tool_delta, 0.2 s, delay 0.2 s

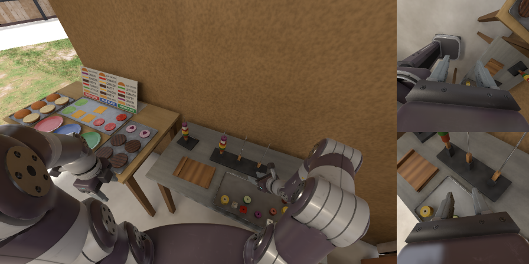R 295 767 392, -29 70 65, 91 -1 42, 44. L -308 526 226, 0 100 0, 10 0 99, 60. Base. Camera 908, 0 73 68, 100 0 0

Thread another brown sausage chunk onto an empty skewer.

R408518460500499500500 L500500500500500500500 B500500500
